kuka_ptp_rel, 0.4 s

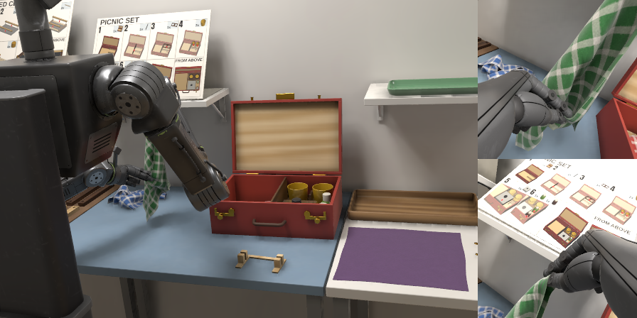R joints 23 15 -29 134 12 -71 35, 492 -18 1172, 45 46 -77, 81 16 57, 0, tips 13 33 105, 20 38 104, 6 40 107, -8 36 47, -18 35 43. L joints -9 13 -36 121 -22 -45 104, 436 -5 971, 45 -77 -46, -84 -53 7, 0, tips 10 -40 104, 22 -39 104, 3 -45 107, -9 -36 47, -18 -35 43. Torso joints 841. Base. Camera -898 -758 1468, 90 32 -29, 30 -95 -8

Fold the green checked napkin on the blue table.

R: PTP_REL {A1 -1.77, A2 -1.14, A3 3.44, A4 0.55, A5 0.76, A6 -5.24, A7 4.79}
L: PTP_REL {A1 6.05, A2 11.32, A3 -1.36, A4 6.38, A5 9.96, A6 -5.38, A7 -9.48}
